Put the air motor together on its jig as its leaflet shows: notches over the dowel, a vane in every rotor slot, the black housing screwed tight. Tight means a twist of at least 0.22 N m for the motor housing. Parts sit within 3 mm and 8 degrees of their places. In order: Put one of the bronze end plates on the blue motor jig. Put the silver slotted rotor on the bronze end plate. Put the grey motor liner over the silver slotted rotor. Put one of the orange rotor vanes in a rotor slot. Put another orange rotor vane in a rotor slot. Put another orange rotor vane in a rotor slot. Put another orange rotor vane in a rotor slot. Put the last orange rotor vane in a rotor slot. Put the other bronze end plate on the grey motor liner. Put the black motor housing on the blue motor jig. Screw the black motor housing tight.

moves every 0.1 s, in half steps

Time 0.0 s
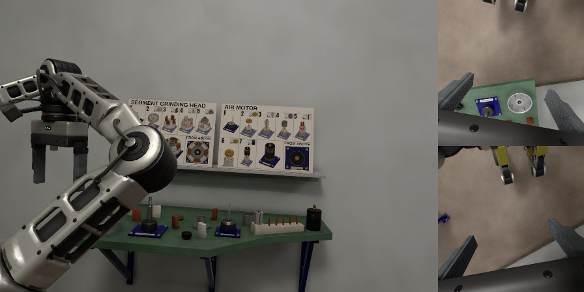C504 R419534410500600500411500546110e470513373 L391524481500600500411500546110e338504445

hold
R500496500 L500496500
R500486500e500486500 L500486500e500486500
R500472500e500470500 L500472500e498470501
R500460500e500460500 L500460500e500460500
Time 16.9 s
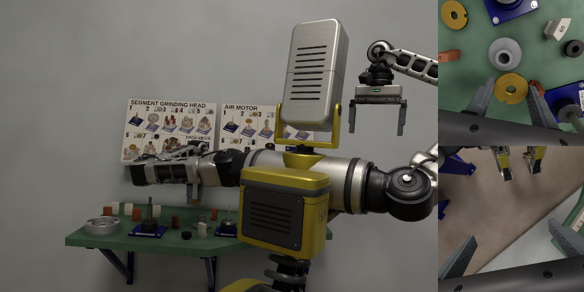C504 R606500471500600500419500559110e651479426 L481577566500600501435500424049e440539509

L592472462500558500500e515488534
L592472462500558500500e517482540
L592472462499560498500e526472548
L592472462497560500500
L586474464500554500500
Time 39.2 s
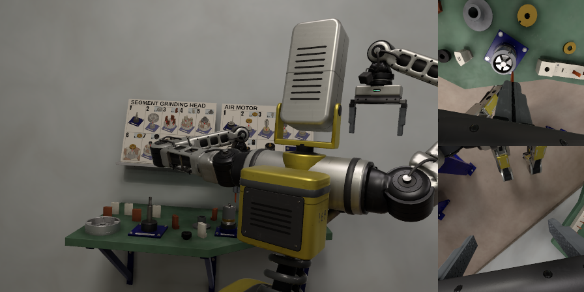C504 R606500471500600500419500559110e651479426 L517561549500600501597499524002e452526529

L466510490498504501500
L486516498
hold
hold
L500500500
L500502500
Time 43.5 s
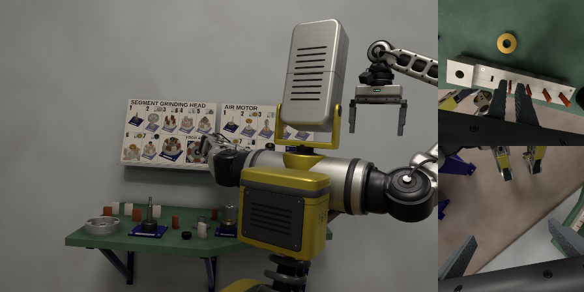C504 R606500471500600500419500559110e651479426 L561590567500600500593500536014e492519552

hold
L500500500
hold
L500496500
L500474500
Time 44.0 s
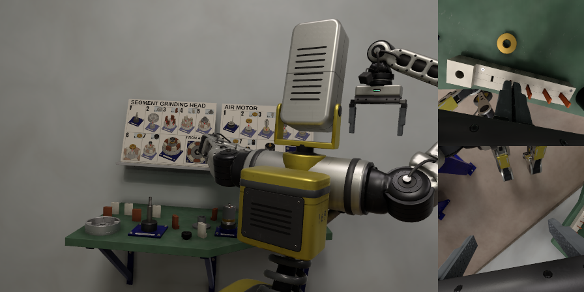C504 R606500471500600500419500559110e651479426 L561589567500600500593500536002e492519552

L497450500500504500500
L486442495500532500500
L471446491500564500500
L452458486500580500500
L439468481500584500500
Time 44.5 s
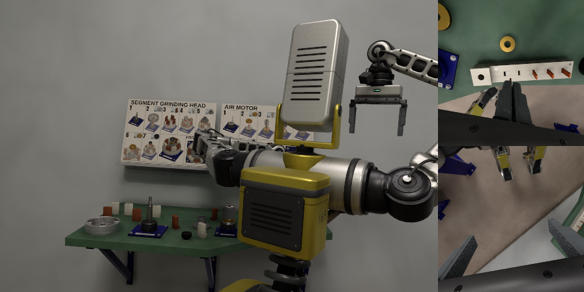C504 R606500471500600500419500559110e651479426 L555576565500600501600500497002e484516549

L430472479498586501500
L429472478500586503500e433504470
L429474478500586503500e436506467
L431474477498586501500e437516465
L432472478498586501500e437522462
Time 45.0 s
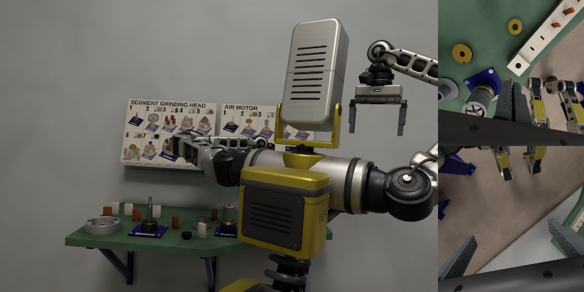C504 R606500471500600500419500559110e651478426 L536569559500600500567500426002e466519540

L430472479500586500500e445520459
L430474479501586502500
L435476479500582503500
L452490486498562501500
L472504493498538501500
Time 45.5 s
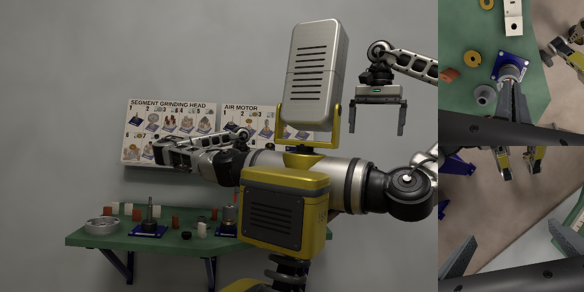C504 R606500471500600500419500559110e651479426 L519563553501600500500500400002e453525530

L488506497498518501500
L497502500500506500500
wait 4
L502500499
hold
hold
hold
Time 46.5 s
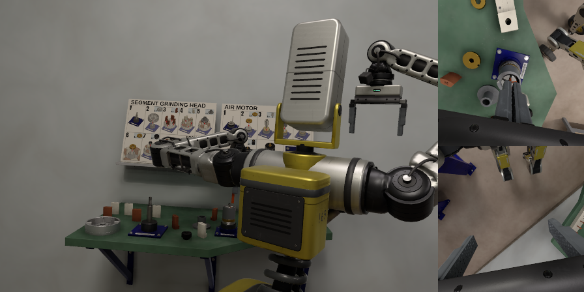C504 R606500471500600500419500559110e651479426 L517563553500600500492500400002e452526528

L500512500
L502522499
L502520499
L500512500
L500514500
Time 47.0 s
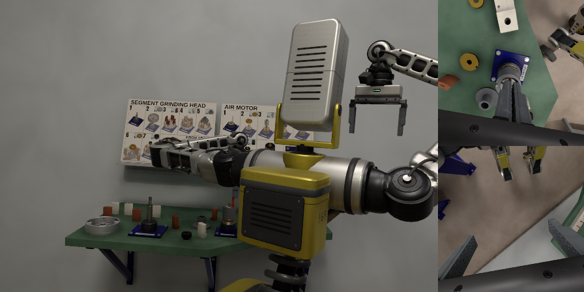C504 R606500471500600500419500559110e651479426 L518567553500600500492500400002e451527528

L500520500
L500526500
L500530500
L498528501
L500522500
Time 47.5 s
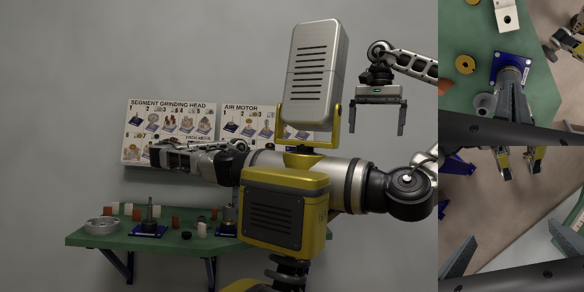C504 R606500471500600500419500559110e651479426 L518574553500600500492500400002e451528527

L500514500
hold
L500502500
hold
hold
hold
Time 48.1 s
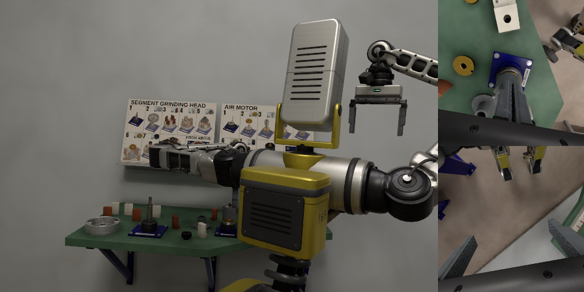C504 R606500471500600500419500559110e651479426 L518576553500600500492500400002e450528527

L500500500500500500510
L500500500500500500507
hold
hold
L500488500500502500500
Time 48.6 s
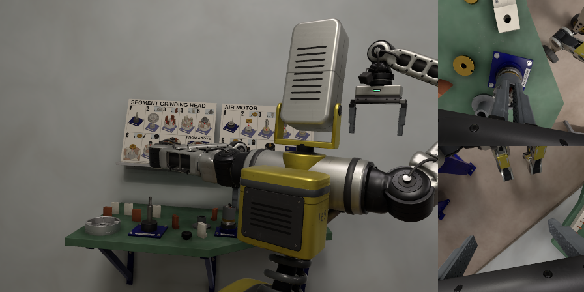C504 R606500471500600500419500559110e651479426 L518576553500600500492500400008e450528527

L500464500500504500500
L520462507500518500500
L556488519500540500500
L582512527500554500500
L589524526500556500500e573464558
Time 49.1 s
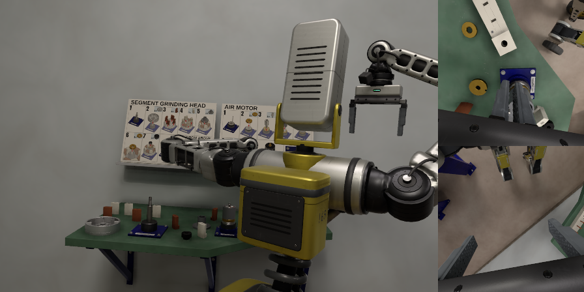C504 R606500471500600500419500559110e651479426 L530572557500600500462500408008e459524535

L589526526500556500506
L589526529500556500500
L591530530500556500500
L591528530502556499500
L590526528502556499500
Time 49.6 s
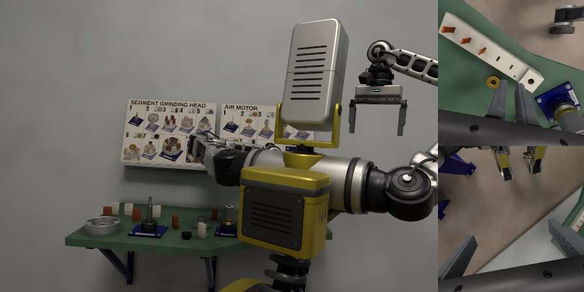C504 R606500471500600500419500559110e651478426 L555580565499600500421499439014e482518549

L589526529502556499500
L573528525502548499500
L549528516502532499500
L524520509502518499500
hold
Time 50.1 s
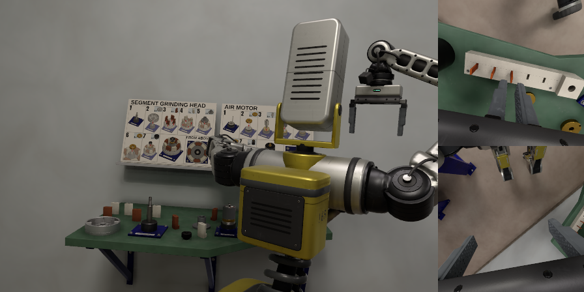C504 R606500471500600500419500559110e651478426 L569586569500600500405500468014e499521553

hold
L500500500
hold
L500508500
L500522500
L500524500e503502500
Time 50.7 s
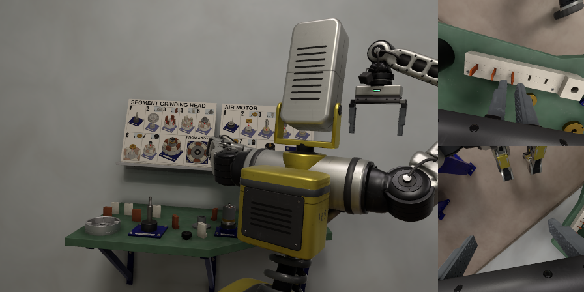C504 R606500471500600500419500559110e651478426 L569588569500600501405500467014e499522553

L500514500
hold
hold
hold
L500500500498500501486
hold
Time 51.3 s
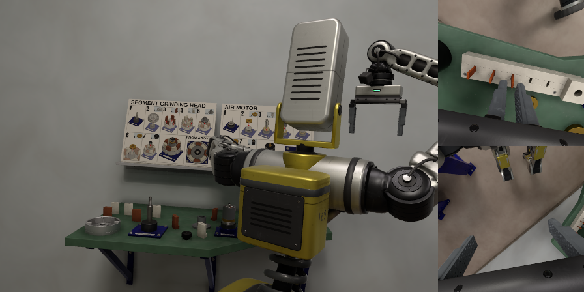C504 R606500471500600500419500559110e651478426 L569590569500600500406500467010e500521553

L500500500500500500500
hold
L500486500
L500460500
L483440497500508500500
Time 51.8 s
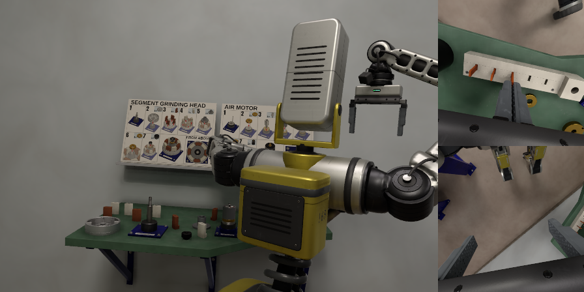C504 R606500471500600500419500559110e651478426 L569586569500600500406500467002e499520553

L456436490500524500500
L429446485500534500500
L411458481500536500500
L403468480498536501500
L400470479498536501500
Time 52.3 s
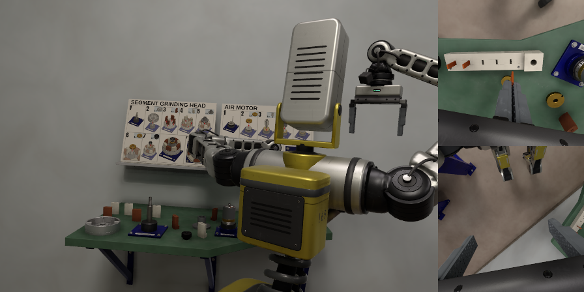C504 R606500471500600500419500559110e651478426 L550572565501600501400501495002e479518547

L400470479500536500500
L400470479501536502500
L400470479500536503500
L402468478498536501500
L416478480498530501500
